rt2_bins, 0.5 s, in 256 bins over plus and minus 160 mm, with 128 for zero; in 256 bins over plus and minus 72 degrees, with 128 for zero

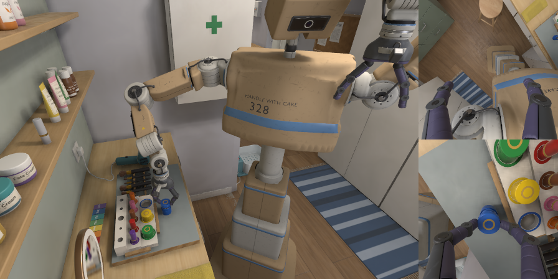R 291 -381 869, 0 0 -100, 23 -97 0, 35, tips 0 -25 145, 0 27 146. L 169 227 1387, 0 0 -100, 0 -100 0, 126, tips 0 75 146, 0 -74 147. Base. Camera 844 52 1620, -78 -32 -54, -38 93 -1

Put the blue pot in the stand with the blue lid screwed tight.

0 128 129 116 128 128 129 214 128 128 128 128 128 128 128 128 128 128 128 128 0 128 128 128 128 128 128 128 128 128
